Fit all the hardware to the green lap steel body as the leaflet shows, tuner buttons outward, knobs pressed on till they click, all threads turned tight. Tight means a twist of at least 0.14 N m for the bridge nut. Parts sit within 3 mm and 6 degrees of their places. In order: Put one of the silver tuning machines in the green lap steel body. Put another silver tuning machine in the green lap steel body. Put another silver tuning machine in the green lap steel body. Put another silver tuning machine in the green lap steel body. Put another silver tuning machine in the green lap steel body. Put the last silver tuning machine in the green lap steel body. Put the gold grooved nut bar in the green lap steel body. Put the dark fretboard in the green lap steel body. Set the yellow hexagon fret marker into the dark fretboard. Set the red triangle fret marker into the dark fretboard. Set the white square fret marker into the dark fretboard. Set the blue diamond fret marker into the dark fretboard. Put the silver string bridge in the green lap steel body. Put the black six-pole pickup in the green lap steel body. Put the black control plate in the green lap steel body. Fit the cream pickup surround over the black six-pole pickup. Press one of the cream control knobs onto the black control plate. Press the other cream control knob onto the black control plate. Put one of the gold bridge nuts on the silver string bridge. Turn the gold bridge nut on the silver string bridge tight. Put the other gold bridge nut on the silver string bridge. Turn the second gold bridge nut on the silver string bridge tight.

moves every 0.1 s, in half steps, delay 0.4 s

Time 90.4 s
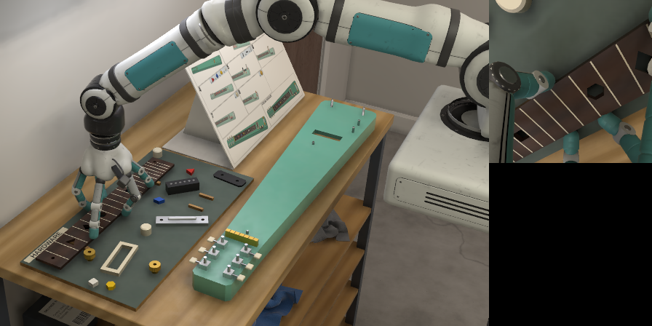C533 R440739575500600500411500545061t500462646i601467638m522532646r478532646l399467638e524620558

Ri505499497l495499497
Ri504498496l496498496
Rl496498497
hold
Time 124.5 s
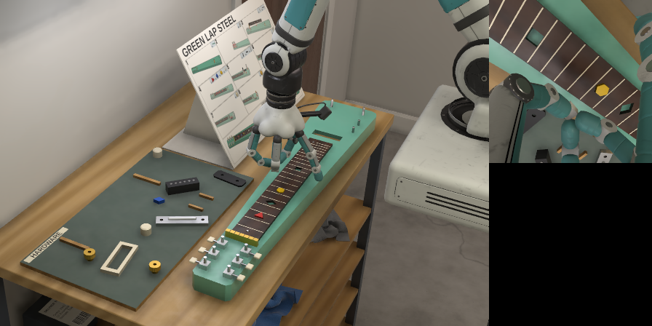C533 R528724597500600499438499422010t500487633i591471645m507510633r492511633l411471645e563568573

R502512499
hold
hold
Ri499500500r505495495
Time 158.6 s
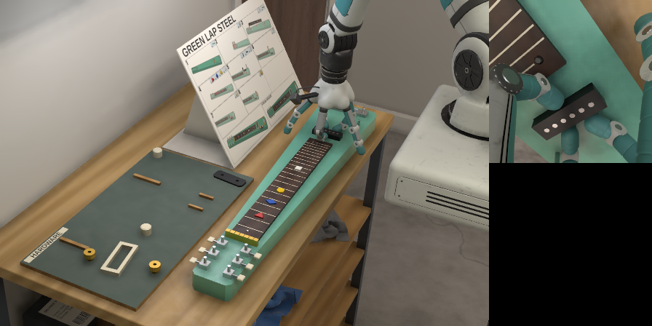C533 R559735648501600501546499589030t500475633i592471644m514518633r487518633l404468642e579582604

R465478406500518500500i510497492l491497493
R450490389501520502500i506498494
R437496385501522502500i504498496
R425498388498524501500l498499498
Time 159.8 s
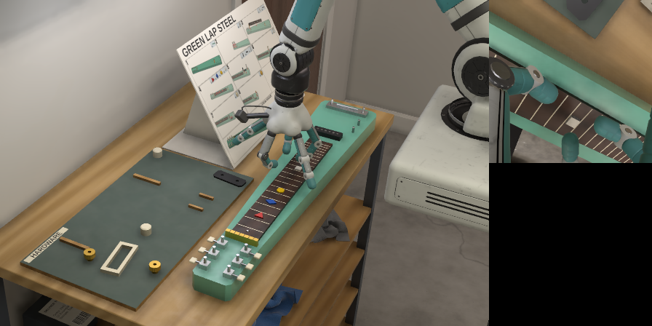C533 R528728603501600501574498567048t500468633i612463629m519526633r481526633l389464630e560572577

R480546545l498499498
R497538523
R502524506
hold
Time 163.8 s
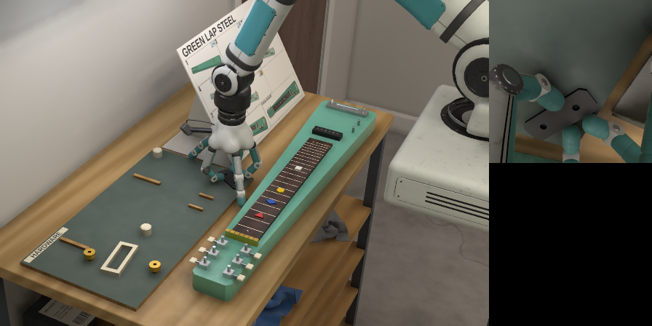C533 R501743610500600500585500553027t500477632i607465634m511517632r489517633l395466636e545592582

Ri502499498
Rt500504498i502499498l498499498
hold
hold
hold
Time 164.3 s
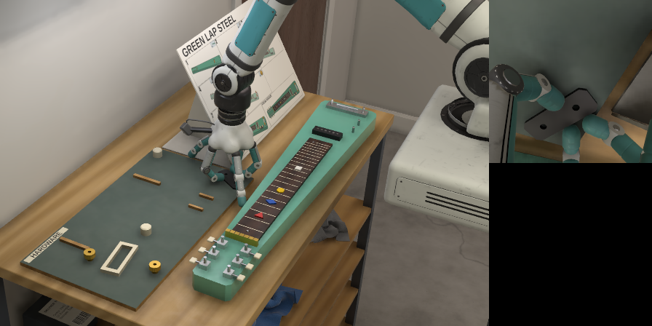C533 R501743610500600500585500553027t500477633i610465631m511517632r489517633l392465634e545592582

R502498499
R502496499
R503494501
R503492501
R503488501
R502482499
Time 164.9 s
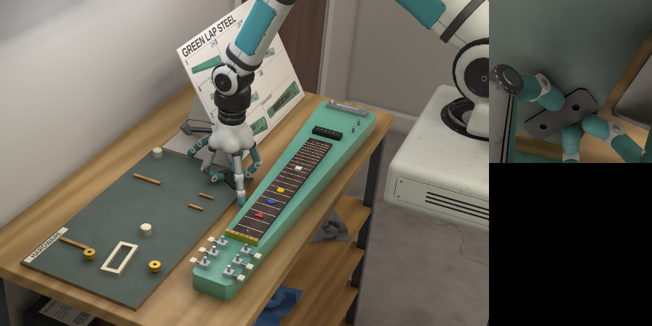C533 R501743610500600500585500553027t500477633i611464630m511517632r489517632l392465634e545592582

R501468497
R505454491
R513438473
R530432453
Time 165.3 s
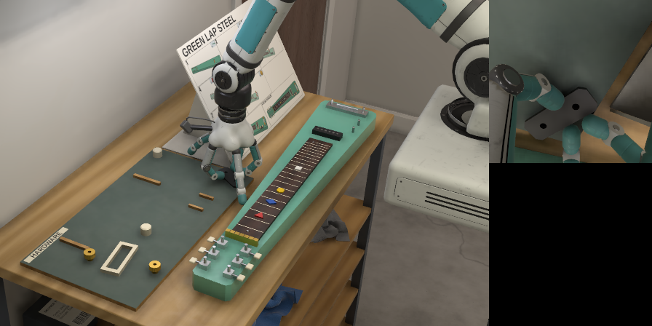C533 R501741610500600500585500553026t500476633i611464630m511516632r489516632l392465634e545591582

R564446450500510500500
R597470462498522501500
R617488495498534501500
R620496528500542500500
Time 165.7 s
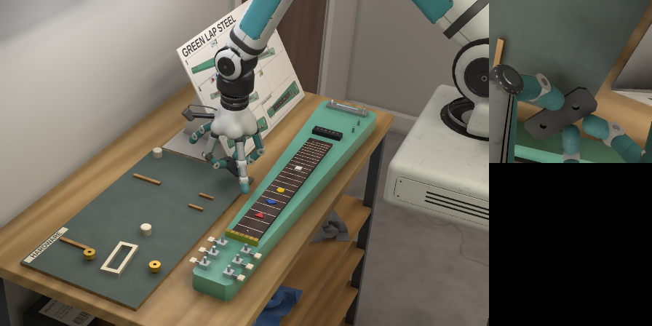C533 R503731606500600500585500553026t500476633i611464630m511516632r489516632l392465634e549584578

R617500551499544498500
R612500562499542498500
R606498573499538498500
R602498579500536500500
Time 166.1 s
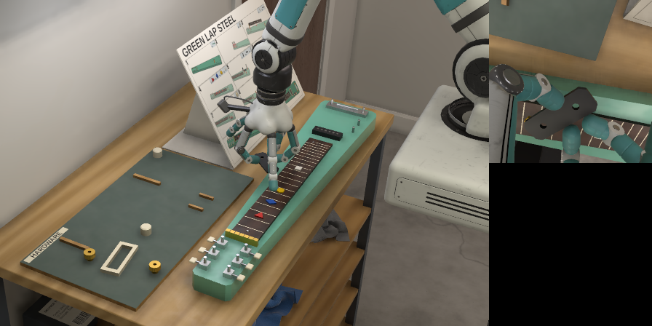C533 R524725601499600500593500536026t500476633i611464630m511516632r489516632l392465634e559571574

R596500586502534499500
R591500590501534497500
R586500597499534498500
R581498601501534497500
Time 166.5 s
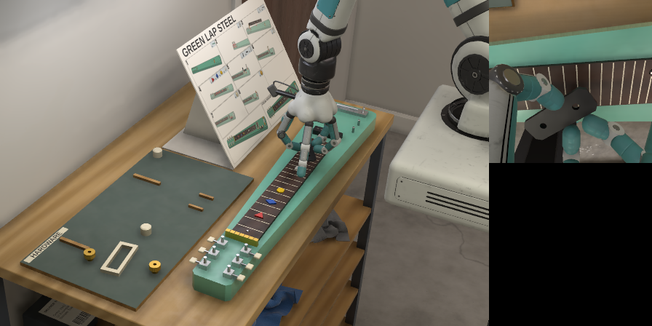C533 R547725615500600499600500507026t500476633i611464630m511516632r489516632l392465634e571569583

R574498606501536497500
R565500605502534499500
R549508592502530499500
R533516569502522499500
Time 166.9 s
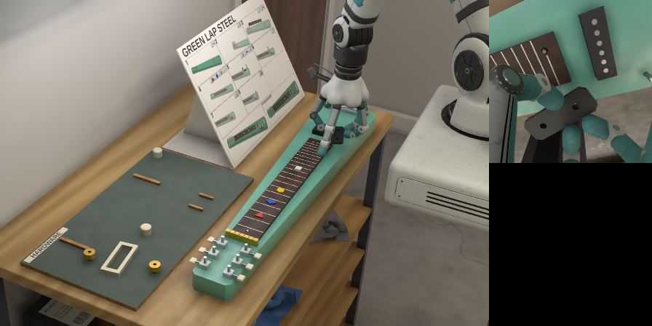C533 R566725635500600499598500481026t500476633i611464630m511516632r489516632l392465634e583570593

R515520537502512499500
R504520509
R501512497
hold
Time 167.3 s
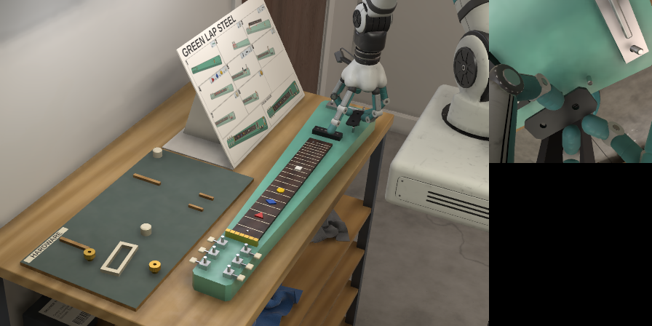C533 R578726655500600499591500458026t500476633i611464630m511516632r489516632l392465634e592576603

hold
hold
hold
R499498498
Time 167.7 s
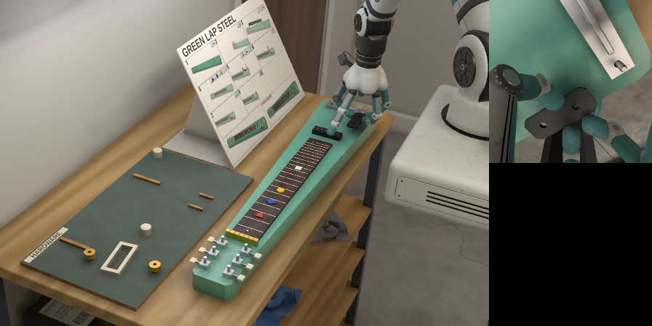C533 R579730658500600500589500455026t500476633i611464630m511516632r489516632l392465634e592580607

R498498496
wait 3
R503500497504500509500
R502502495507500517500
R505500496
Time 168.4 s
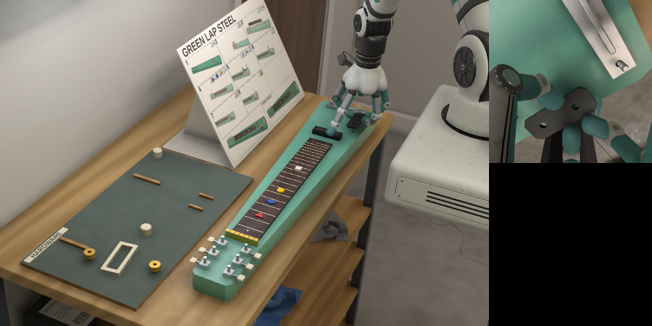C533 R579730658500600500589500455026t500476633i611464630m511516632r489516632l392465634e592580607

R503498497502500504500
hold
hold
hold
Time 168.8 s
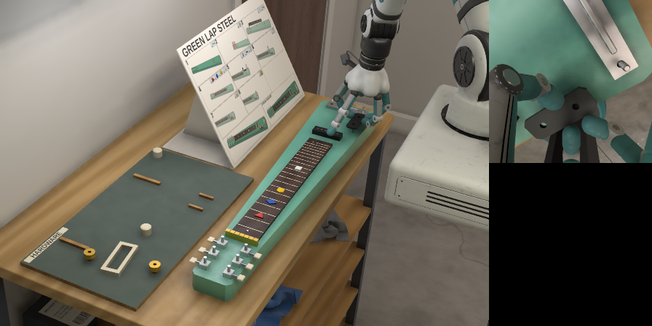C533 R579730658493600503589507455026t500476633i611464630m511516632r489516632l392465634e594580607

R501500497501500502500
hold
R501502497
R501504497
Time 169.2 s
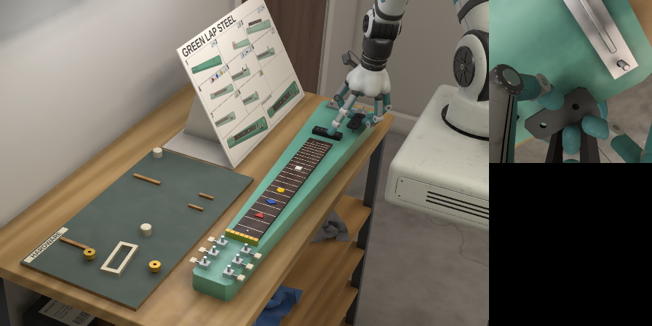C533 R579730658493600503589508455026t500476633i611464630m511516632r489516632l392465634e595579607

R501504497
R500502500
R500502500
R501504497
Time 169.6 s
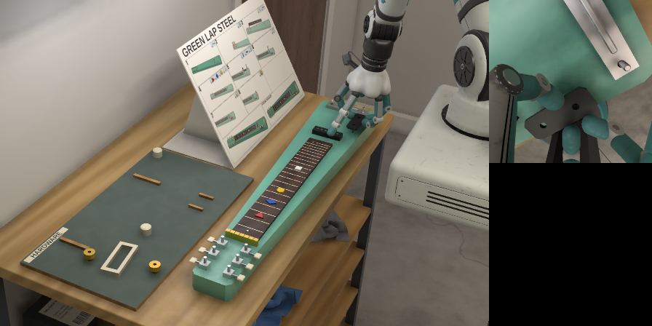C533 R579731658492600503589509455026t500476633i611464630m511516632r489516632l392465634e595580607

R501506497
R501506497
R501508497
R501508497
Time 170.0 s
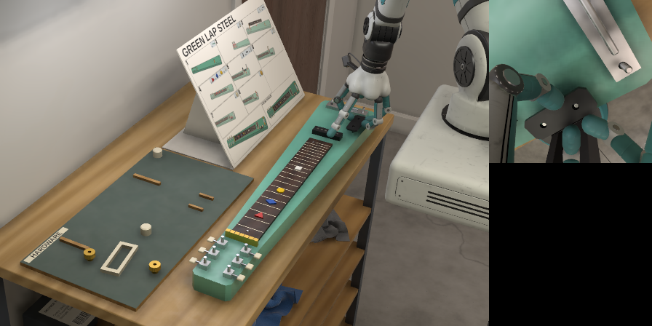C533 R579732658492600503589509455026t500476633i611464630m511516632r489516632l392465634e595580607

hold
hold
R499498498
hold
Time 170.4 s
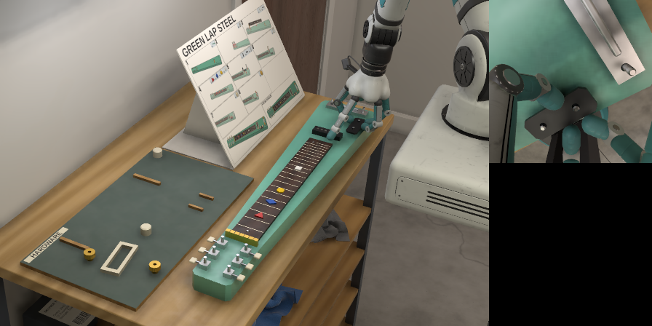C533 R579734658492600503589509455026t500476633i611464630m511516632r489516632l392465634e595582608

Rt500503498m499497498r501497498l499500499
Rt500501499m500499499r500499499
R501500497t500499500m500501500r500501500l499500500
Rm501501500r499501500
Rt500498500
Ri501500500m503503501r497503501l497499497
Rt500500499l496499497
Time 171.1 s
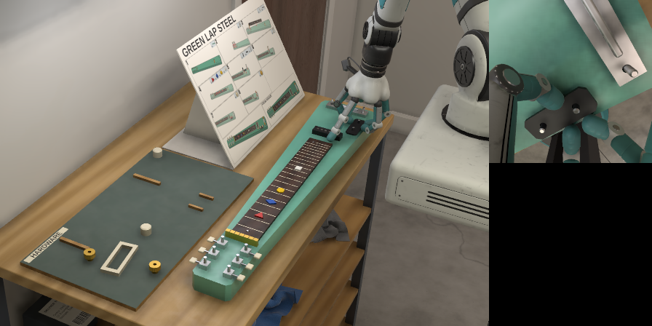C533 R579735658492600503589509455026t500476633i611464630m511516632r489516632l393465635e594582609

R499494498500498500500t500501500i501500500l496499497
R498478496500496500500t500497500m503504500r496504500l498499498
R494460492500490500500t500494500m504506500r495506500l499499499
R480452478500470500500r496505500
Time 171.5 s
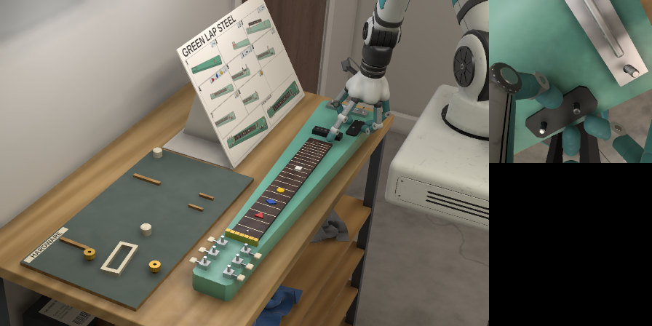C533 R579735658492600503589509455031t500474633i613464629m513518632r488518632l391465632e594582609

R466456464500448500500l498499498
R453470455500432500500m501501500
R449486450499426498500
R446496449499424498500
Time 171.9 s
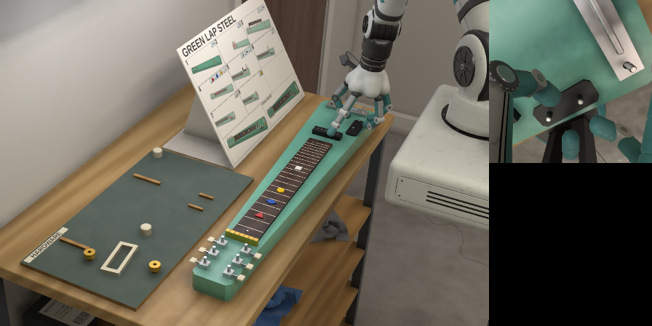C533 R578729657492600503592509461042t500471633i613464629m517523633r483523633l389464631e595579607

R446498449498424501500
R449498450498424501500
R449498450498424501500
R448498448497422499500
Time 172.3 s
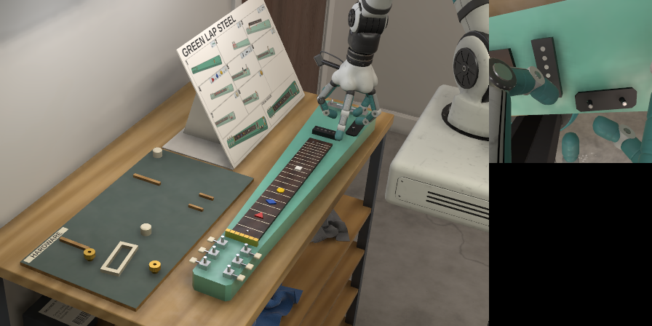C533 R568724647493600499599508511046t500469633i613464629m518525633r482525633l387463629e590574600

R448498448497422499500
R448498448498424501500
R449498450498424501500
R449498450498424501500
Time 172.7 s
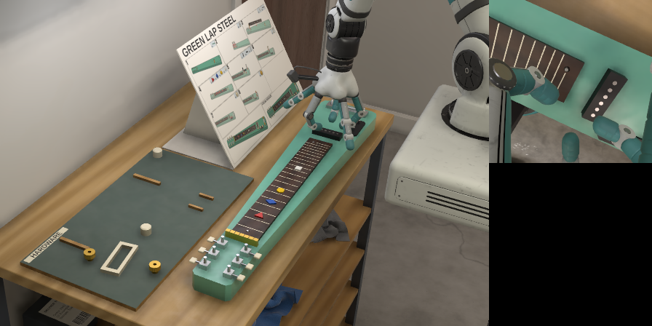C533 R556724636495600494578508563046t500469633i613464629m518525633r482525633l387463629e583573596

R447500451497424499500
R446500449496424500500
R446498449496424500500
R449498450496424502500
